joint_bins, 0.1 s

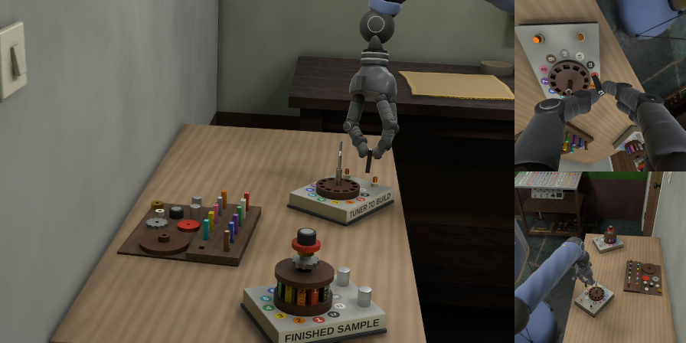R joints 117 54 -109 131 -64 16 34, 588 -179 151, 2 30 -95, -72 66 19, 15, tips 0 -12 176, 15 12 178, -15 39 178. Torso joints 565. Base. Camera 790 1602 718, 2 -94 -33, -100 -3 4

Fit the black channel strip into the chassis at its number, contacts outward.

127 129 128 127 129 127 127 0 128 128 128 128 128 128 128 128 128 128 128 128 128
